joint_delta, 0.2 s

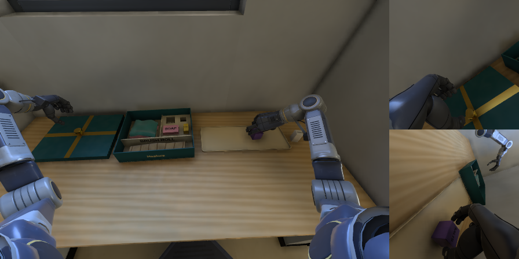R joints 50 54 -41 62 76 -95 -111, 564 -330 885, 42 5 -91, -12 99 0, 58, tips 15 11 124, 24 84 126, 7 84 125, -10 41 66, -21 39 59. L joints 48 61 -14 61 38 -83 -29, 598 518 994, 13 0 -99, -99 1 -13, 50, tips 15 -14 124, 21 -79 125, 4 -79 125, -13 -79 122, -27 -82 109. Torso joints 555. Base. Camera 113 -4 1414, 67 -4 -74, -5 -100 0

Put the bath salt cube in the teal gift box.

R500497499498498503496501t500499500i500499500m500499500r500499500l500500501 L500500500500500500500501t500500500i500500500m500500499r500500500l500500500 B500500500
